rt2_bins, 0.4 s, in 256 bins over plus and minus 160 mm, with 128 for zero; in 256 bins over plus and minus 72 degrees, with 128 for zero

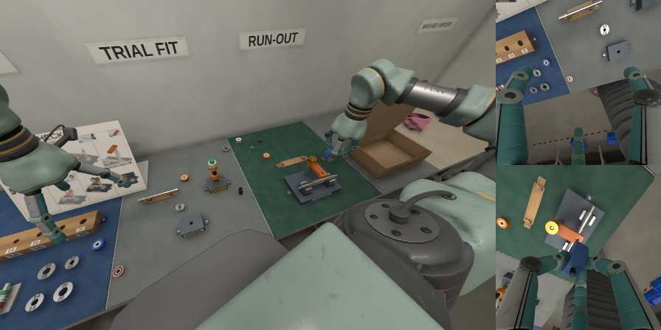R 274 -526 225, 2 -2 -100, -98 22 -3, 13, tips 0 -23 147, 7 8 143, -6 8 142. L 455 151 292, 0 0 -100, 0 -100 0, 142, tips 0 82 147, 71 -41 147, -71 -41 147. Base. Camera 90 -46 615, 57 -38 -73, -55 -83 0

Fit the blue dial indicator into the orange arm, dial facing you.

0 128 128 124 129 128 128 255 128 128 128 128 128 128 127 128 129 128 128 128 128 128 128 0 128 128 128 128 128 128 128 128 128 128 128 128
